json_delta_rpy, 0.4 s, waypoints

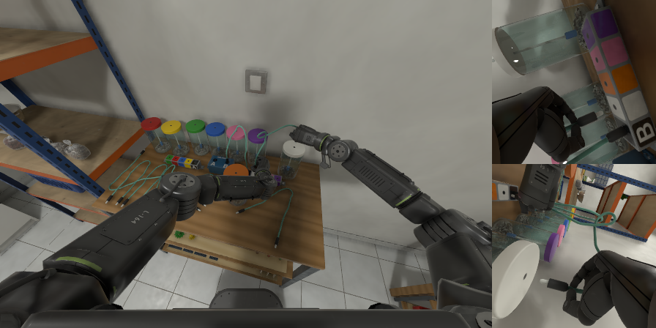R 668 -211 249, 91 -2 -41, 11 98 19, 0, tips 15 30 91, 16 44 92, 6 38 53, -8 36 47, -18 35 43. L 635 -41 97, 68 60 -43, -67 74 -3, 0, tips 14 -31 90, 16 -44 92, 5 -38 52, -8 -37 47, -19 -35 43. Base. Head 0 49. Camera 133 -2 672, 66 0 -75, 0 -100 0

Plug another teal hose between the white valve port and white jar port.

{"right": {"position": {"x": 0.7, "y": -0.6, "z": -17.4}, "rotation": {"roll": 0.6, "pitch": 1.6, "yaw": 0.0}, "thumb": {"thumb_x": 3.9, "thumb_y": 24.1, "thumb_z": -18.7}, "index": {"index_x": 6.0, "index_y": -23.2, "index_z": -20.8}, "middle": {"middle_x": 0.0, "middle_y": -0.3, "middle_z": 0.0}, "ring": {"ring_x": -0.1, "ring_y": 0.2, "ring_z": -0.1}, "little": {"little_x": 0.3, "little_y": 0.0, "little_z": 0.1}}, "left": {"position": {"x": 0.3, "y": 0.8, "z": -14.1}, "rotation": {"roll": -0.2, "pitch": 0.0, "yaw": -0.1}, "thumb": {"thumb_x": 2.1, "thumb_y": -14.8, "thumb_z": -8.2}, "index": {"index_x": 3.9, "index_y": 15.5, "index_z": -11.0}, "middle": {"middle_x": 0.0, "middle_y": 0.0, "middle_z": 0.2}, "little": {"little_x": 0.2, "little_y": 0.0, "little_z": 0.1}}, "base": {"forward": 0.0, "left": 0.1, "turn_left": 0.0}, "head": {"pan": 0.1, "tilt": 0.0}}
